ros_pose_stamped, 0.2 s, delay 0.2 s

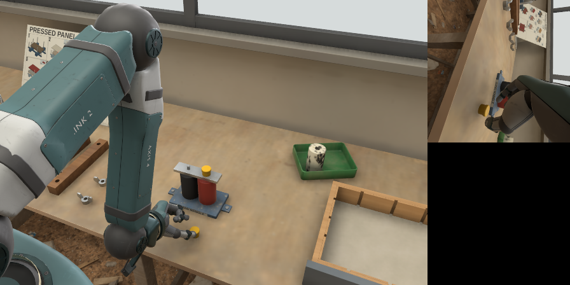R 468 -13 41, 53 -51 -67, 70 71 0, 24, tips 15 19 124, 16 74 125, 7 44 74. Camera -24 -341 737, 71 36 -61, 44 -90 -2
pose: {position: {x: 0.4678, y: -0.0129, z: 0.0408}, orientation: {x: 0.347, y: 0.847, z: -0.150, w: 0.375}}
gripper: {position: 0.0244}
thumb: {thumb_x: 0.0152, thumb_y: 0.0194, thumb_z: 0.1242}
index: {index_x: 0.0156, index_y: 0.0740, index_z: 0.1251}
middle: {middle_x: 0.0066, middle_y: 0.0435, middle_z: 0.0740}

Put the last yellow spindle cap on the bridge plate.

pose: {position: {x: 0.4693, y: -0.0161, z: 0.0308}, orientation: {x: 0.352, y: 0.846, z: -0.151, w: 0.370}}
gripper: {position: 0.0212}
thumb: {thumb_x: 0.0152, thumb_y: 0.0234, thumb_z: 0.1242}
index: {index_x: 0.0156, index_y: 0.0720, index_z: 0.1251}
middle: {middle_x: 0.0066, middle_y: 0.0435, middle_z: 0.0741}
